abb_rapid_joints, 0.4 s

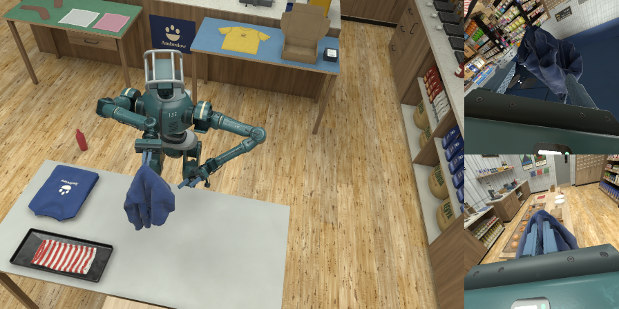R joints 127 0 -95 70 -131 62 77, 615 104 1452, 98 18 -12, 19 -98 0, 7. L joints 92 83 -125 135 115 41 -88, 452 221 1131, 89 -45 11, 26 68 68, 90. Torso joints 465. Base. Camera 1492 545 2618, -66 -7 -75, -18 98 7
T_ROB_R: MoveAbsJ [126.6,-0.1,-94.9,69.8,-131.4,61.9,76.8], vmax, fine, tool0;
T_ROB_R: g_MoveTo 7.3;
T_ROB_L: MoveAbsJ [92.5,83.1,-125.1,135.4,115.0,41.4,-88.4], vmax, fine, tool0;
T_ROB_L: g_MoveTo 89.7;
Set_torso [464.5];
Set_base [0.0,0.0,0.0];

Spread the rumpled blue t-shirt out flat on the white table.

T_ROB_R: MoveAbsJ [126.6,-1.0,-95.7,66.9,-130.9,61.9,76.2], vmax, fine, tool0;
T_ROB_R: g_MoveTo 5.9;
T_ROB_L: MoveAbsJ [86.8,73.1,-121.6,135.6,121.9,54.1,-83.6], vmax, fine, tool0;
T_ROB_L: g_MoveTo 86.7;
Set_torso [466.7];
Set_base [0.0,0.1,0.0];
